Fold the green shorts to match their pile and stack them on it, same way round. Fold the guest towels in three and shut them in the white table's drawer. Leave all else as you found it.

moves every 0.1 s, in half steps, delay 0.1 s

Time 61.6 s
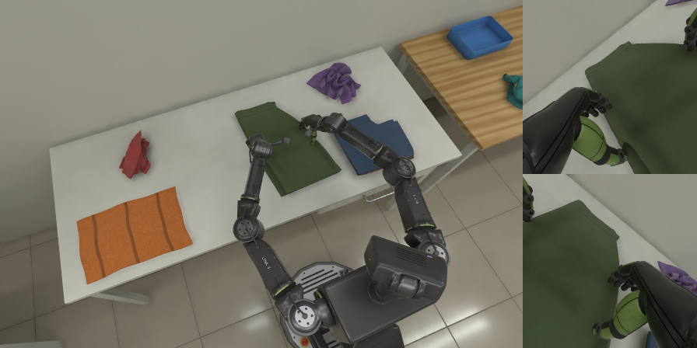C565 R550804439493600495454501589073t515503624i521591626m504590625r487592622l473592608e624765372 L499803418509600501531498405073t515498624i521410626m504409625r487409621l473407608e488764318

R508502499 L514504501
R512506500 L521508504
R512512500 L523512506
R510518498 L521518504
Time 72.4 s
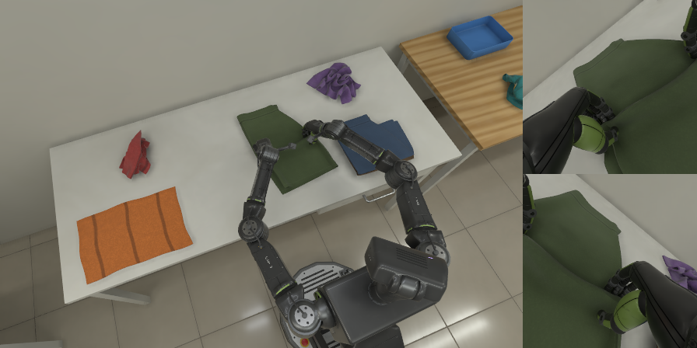C565 R552813439491600497454498589033t515522624i521570626m504570625r487570622l472572610e628771371 L505815420508600503531501405011t516462622i521438625m504434624r487437621l472436609e492771320

Rt503531490i499484495m500493498r500496500 Lt499510502i500495501m500498501r500495500l500494500
Rt503531488i499483495m500491498r500498500l501498500 Lt499510502i500494501r500495500l500494500
Rt501516494i500490497m500495499r500498500l501497500 Lt499510501m500497501r500495500
Rt500504499i500494499m500497500r500497500l500497500 Lt499509502i501495501m500497502
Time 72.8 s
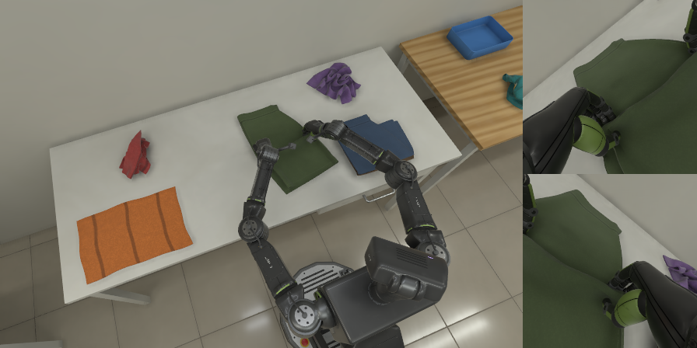C565 R552813439491600497454499589005t516543619i520562624m504565624r487564622l472567610e628771371 L505815420508600503531501405020t516469624i521435625m504434624r487433621l472430609e492771320

Rt500501501r500496500l500496500 Lt499499500i501500500m500499501r500505501l500506500
R502508500t500498501i500496499m500498500 L499508496t500489498i500504499m500501500
Rt500496502i500497500r500497500l500498500 Lt501480494i499510497m500503499r500505500
Rt499495502i500499500m500499501 Lt502479493i499511497m500504499
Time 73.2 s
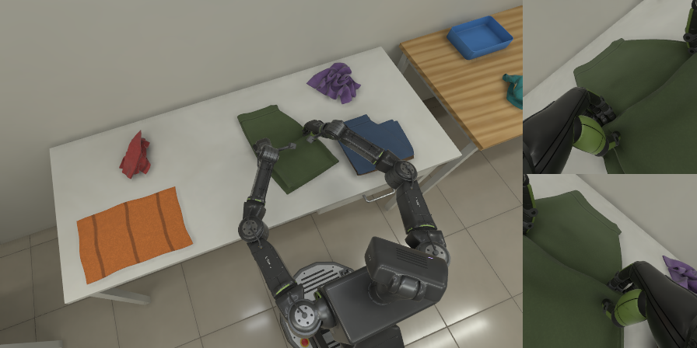C565 R552813439491600497454498589007t516541621i521562624m504564624r487561622l472562610e628771371 L505815420508600503531500405016t516466623i521436624m504434624r487436622l472435609e492771320

Rt500501500i500497499m500498500l500499500 Lt503476489i500513496m500507498r500502500
Rt500507498i500494498m500497499 Lt503478489i500514495m500507498
Rt502516494i499489497m500494499 L497508496t503474486i499517494m500508498r500502500l500501500
Rt503527486i499483493m500491497 Lt503473485i499518493m500509497r500502500l500502500
